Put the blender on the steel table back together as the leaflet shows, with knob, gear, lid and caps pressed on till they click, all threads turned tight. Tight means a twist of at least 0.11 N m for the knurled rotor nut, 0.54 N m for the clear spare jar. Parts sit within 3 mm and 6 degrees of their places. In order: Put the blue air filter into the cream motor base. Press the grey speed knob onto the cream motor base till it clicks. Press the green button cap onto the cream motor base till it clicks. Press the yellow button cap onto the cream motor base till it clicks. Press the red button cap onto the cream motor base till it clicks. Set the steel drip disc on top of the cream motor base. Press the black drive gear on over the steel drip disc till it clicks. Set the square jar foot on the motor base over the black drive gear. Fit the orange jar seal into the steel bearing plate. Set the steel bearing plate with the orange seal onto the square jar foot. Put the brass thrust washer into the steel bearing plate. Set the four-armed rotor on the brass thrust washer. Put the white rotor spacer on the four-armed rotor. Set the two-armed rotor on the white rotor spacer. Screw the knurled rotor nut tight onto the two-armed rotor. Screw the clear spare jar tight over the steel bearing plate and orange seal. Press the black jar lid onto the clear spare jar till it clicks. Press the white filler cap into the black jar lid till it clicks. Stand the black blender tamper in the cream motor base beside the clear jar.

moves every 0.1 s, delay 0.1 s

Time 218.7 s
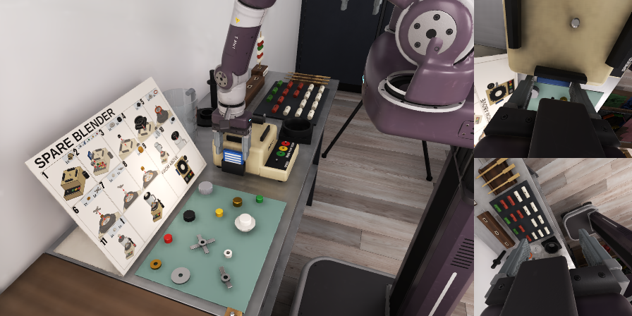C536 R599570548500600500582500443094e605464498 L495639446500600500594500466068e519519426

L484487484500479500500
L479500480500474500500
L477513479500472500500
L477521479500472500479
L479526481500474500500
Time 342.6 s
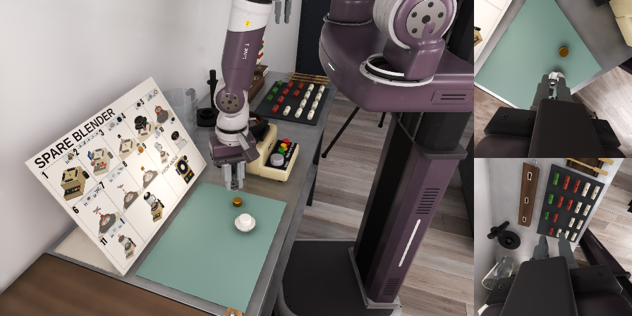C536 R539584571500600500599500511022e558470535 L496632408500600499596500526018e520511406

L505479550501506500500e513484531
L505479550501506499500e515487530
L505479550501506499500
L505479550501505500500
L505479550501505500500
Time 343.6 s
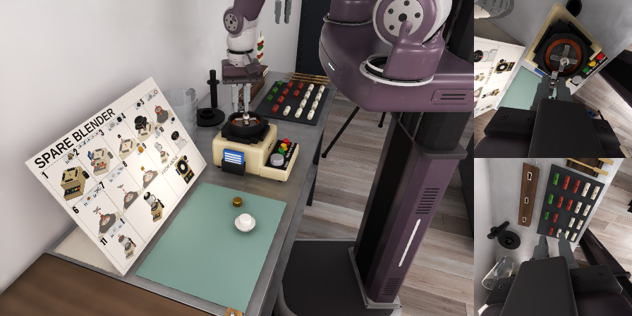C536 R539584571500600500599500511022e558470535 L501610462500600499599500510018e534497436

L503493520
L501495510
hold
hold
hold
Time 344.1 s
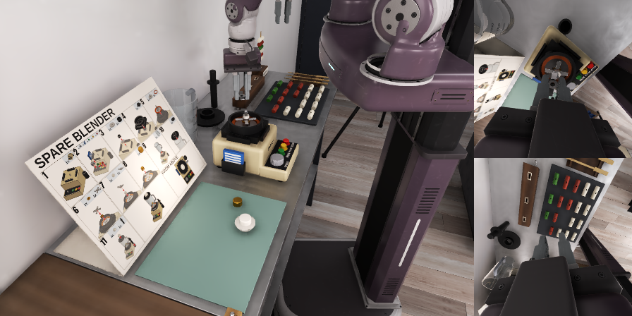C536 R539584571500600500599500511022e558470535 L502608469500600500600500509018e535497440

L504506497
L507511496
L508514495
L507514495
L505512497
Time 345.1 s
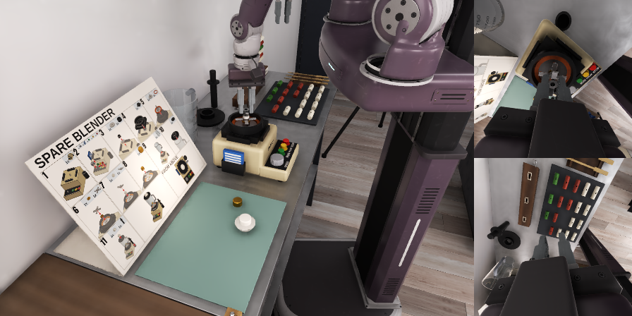C536 R539584571500600500599500511022e558470535 L505617468500600500600500509018e534502442

hold
hold
L501500499
L501499498
hold
hold
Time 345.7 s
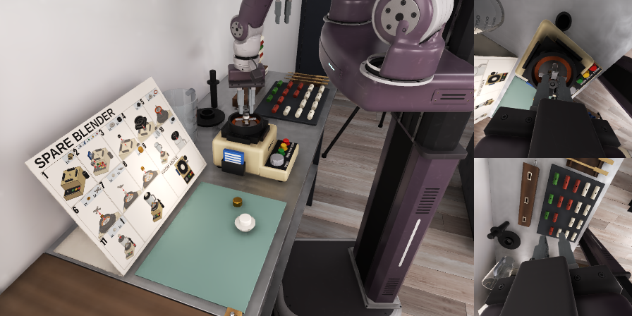C536 R539584571500600500599500511022e558470535 L505618468500600500600500509018e534502442

L501500499
hold
L501501499
hold
hold
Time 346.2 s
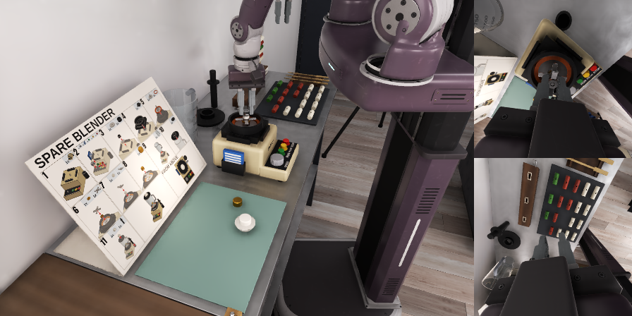C536 R539584571500600500599500511022e558470535 L505618467500600500600500509018e534503442

hold
L501501499
L501503499
L501503499
L501502499
L501501499
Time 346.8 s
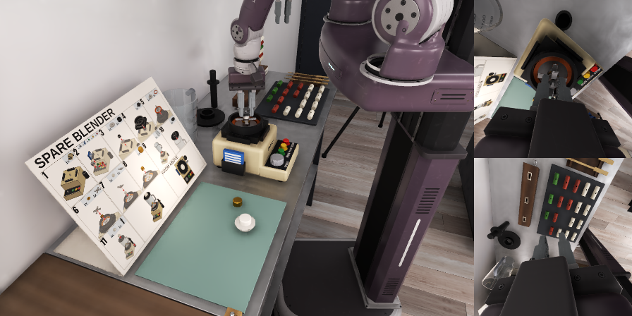C536 R539584571500600500599500511022e558470535 L505620467500600500600500509018e533504442

hold
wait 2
L501500499500500500510
L501499500500500500507
hold
L500499499
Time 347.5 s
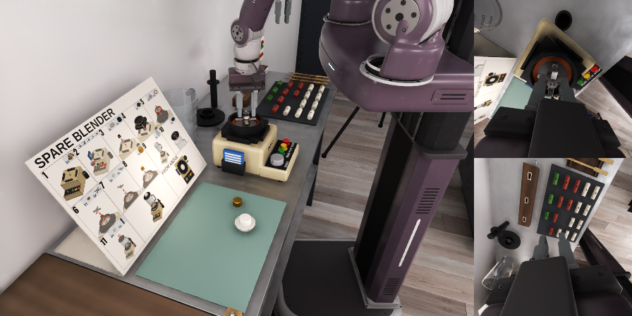C536 R539584571500600500599500511022e558470535 L505620468500600500600500509025e533504442

hold
hold
hold
L501491499
L501483497500498500500
L499482486500487500500
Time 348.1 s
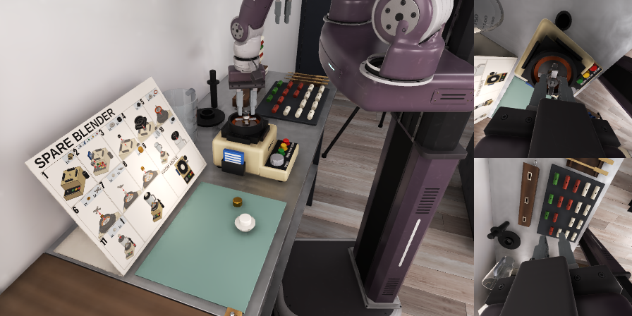C536 R539584571500600500599500511022e558470535 L505617468500600500600500510025e534503442

L497487474500476500500
L497497467500470500500
L497507465500467500509
L496513465500466500500
Re499500501 L496515466499467500500e492510484
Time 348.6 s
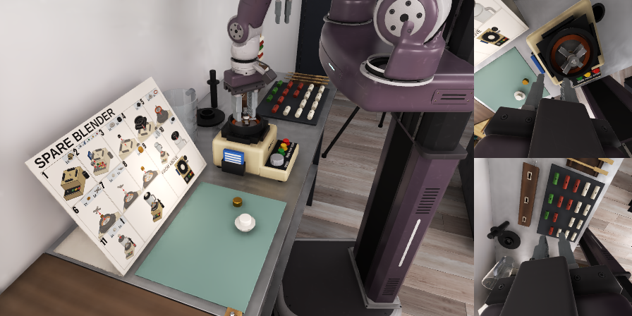C536 R539584571500600500599500511022e558470535 L503615453500600501583500556034e533498434

L497518466499467500500
L497522466499467500500
L497528466500467500500
L496532467500467501500
L496533467499467501500
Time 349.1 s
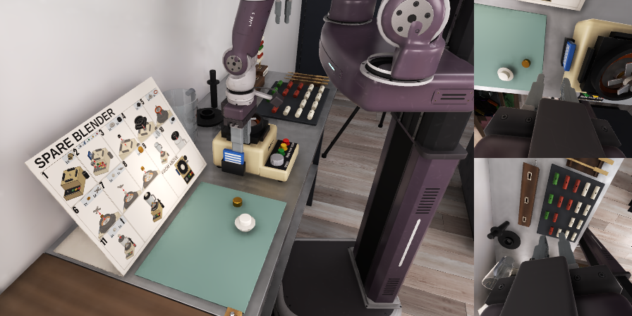C536 R539584571500600500599500511022e558470535 L501628435501600501534499594034e527505425

L497533468499467500500
L497532468500468500500
L497530470500470501500
L498523477499476501500
L499516484499484501500
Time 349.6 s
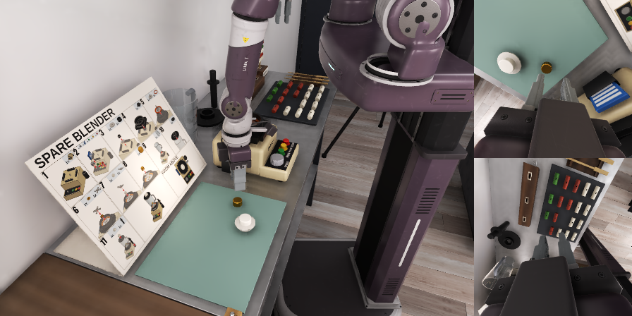C536 R539584571500600500599500511022e558470535 L499645418501600501475500597034e518520416

L500508492499492501500
hold
L501499499
hold
hold
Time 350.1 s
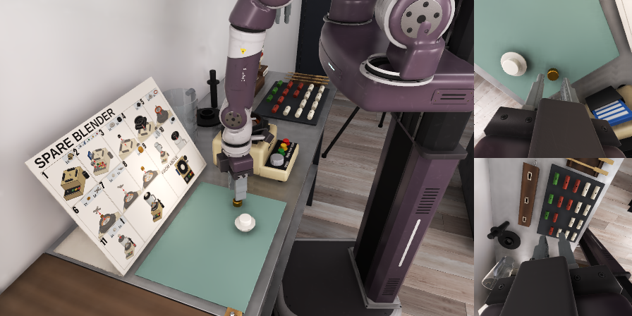C536 R539584571500600500599500511022e558470535 L498648415500600500465500594034e516524413

hold
L500508500
L500516500
L500518499
L500515499
L501508499
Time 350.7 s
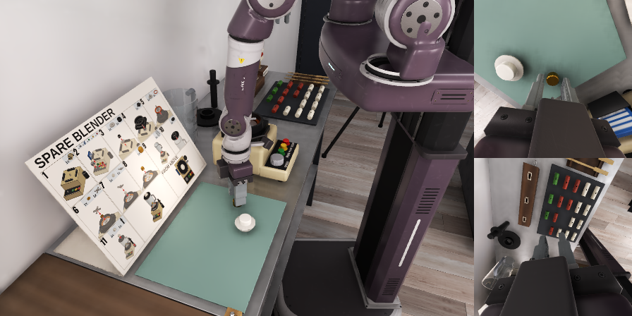C536 R539584571500600500599500511022e558470535 L498654415500600500465501594034e515529413

L501502499
hold
hold
L501499500501500500466
hold
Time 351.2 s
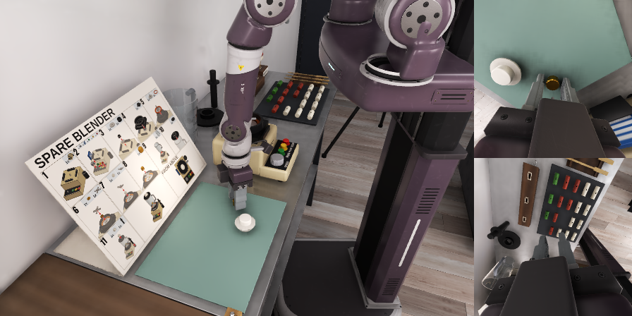C536 R539584571500600500599500511022e558470535 L498656415500600500465500594033e515531413

hold
hold
L501495500500499500500
L501487501500498500500
L501478508500492500500
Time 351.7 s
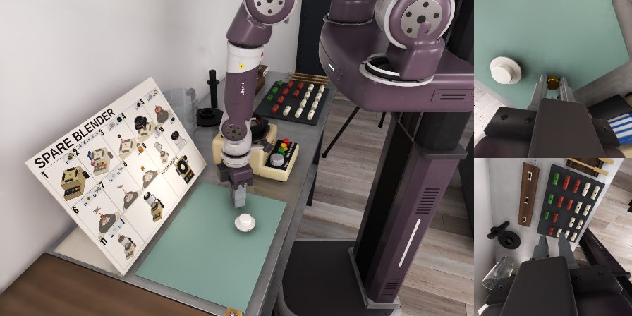C536 R539584571500600500599500511022e558470535 L498655416500600500464500593024e515531413

L503471518500482500500e511475513
Re501500499 L505467526500474500500e514472518
Re502502498 L505466531500469500500e514471521
L505466533500468499500
L504466533500468499500
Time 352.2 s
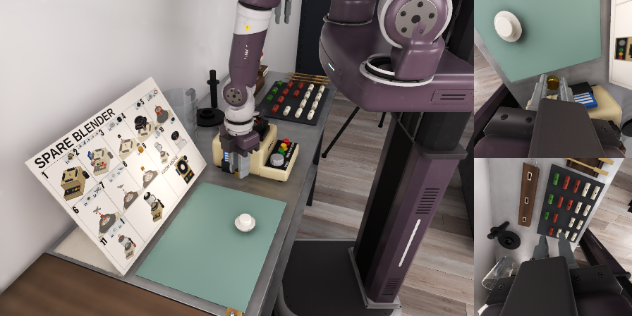C536 R539584571500600500599500511022e558470535 L500640426499600500433500574024e520517421

L505467532500467500500
L505467532501467500500
L505468532501467500500
L505471531500467499500
L504474531500468499500
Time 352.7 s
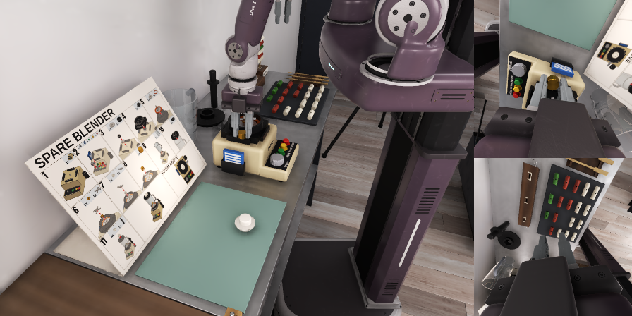C536 R539584571500600500599500511022e558470535 L502621446499600500401499516024e529503430

L504477531500468500500
L504479530501467500500
L505481530501467500500
L504483526500472500500
L503487520500478500500
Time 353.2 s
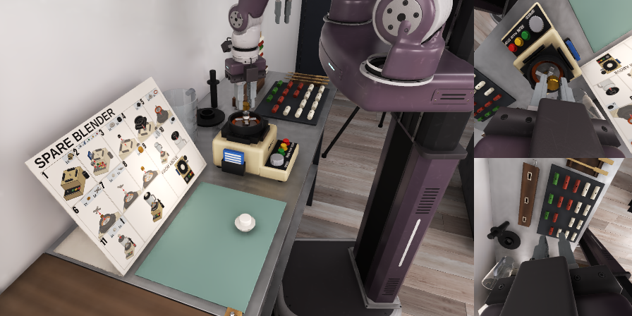C536 R539584571500600500599500511022e558470535 L504609463500600500410500457024e535496437

L502492512501486500500
L501496504501494500500
hold
hold
hold
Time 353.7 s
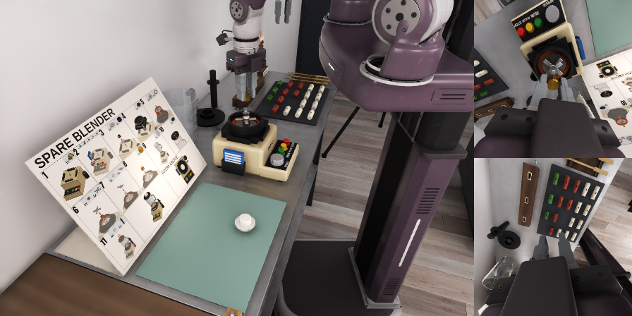C536 R539584571500600500599500511022e558470535 L505607468500600500419500442024e537495439

L501507499
L501514498
L500515498
L500514498
L501511499
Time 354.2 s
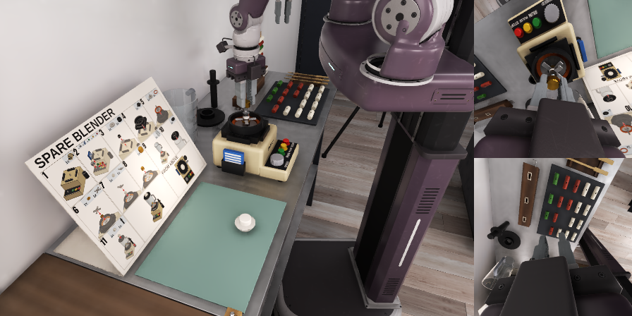C536 R539584571500600500599500511022e558470535 L504612467500600500419500442024e535498440

L501507499
L501506499
L501505499
hold
hold
